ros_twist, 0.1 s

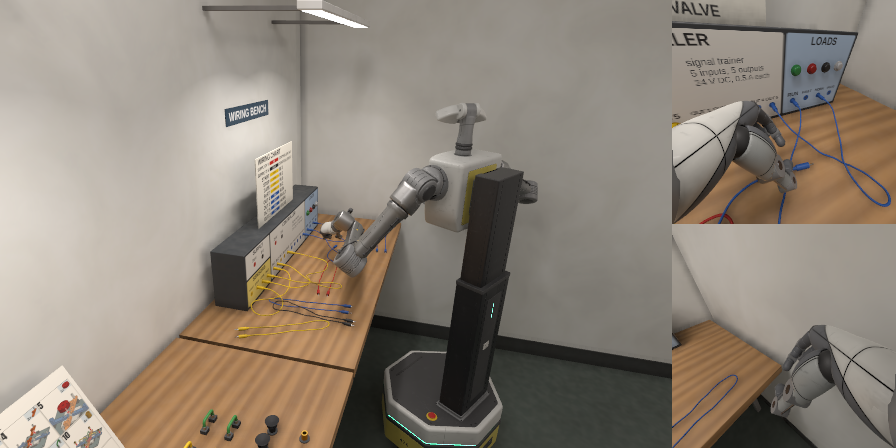R 482 -399 183, 34 49 -80, 82 -58 0, 12, tips 16 30 122, 18 71 124, 7 47 80, -11 44 71. L 621 155 83, 23 -55 -80, -92 -39 0, 12, tips 16 -31 122, 18 -71 123, 7 -47 80, -11 -43 71. Base. Camera -795 1497 932, 67 -64 -37, -69 -73 2

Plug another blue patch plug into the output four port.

right_twist: {linear: {x: 0.000, y: 0.000, z: 0.000}, angular: {x: 0.00, y: 0.00, z: 0.00}}
right_gripper: {position: 0.013}
right_thumb: {thumb_x: 0.000, thumb_y: 0.000, thumb_z: 0.000}
right_index: {index_x: 0.000, index_y: 0.000, index_z: 0.000}
right_middle: {middle_x: 0.000, middle_y: 0.000, middle_z: 0.000}
right_ring: {ring_x: 0.000, ring_y: 0.000, ring_z: 0.000}
left_twist: {linear: {x: 0.007, y: -0.017, z: -0.119}, angular: {x: 0.00, y: 0.00, z: 0.00}}
left_gripper: {position: 0.012}
left_thumb: {thumb_x: 0.000, thumb_y: 0.000, thumb_z: 0.000}
left_index: {index_x: 0.000, index_y: 0.000, index_z: 0.000}
left_middle: {middle_x: 0.000, middle_y: 0.000, middle_z: 0.000}
left_ring: {ring_x: 0.000, ring_y: 0.000, ring_z: 0.000}
cmd_vel: {linear: {x: 0.000, y: 0.000}, angular: {z: 0.00}}
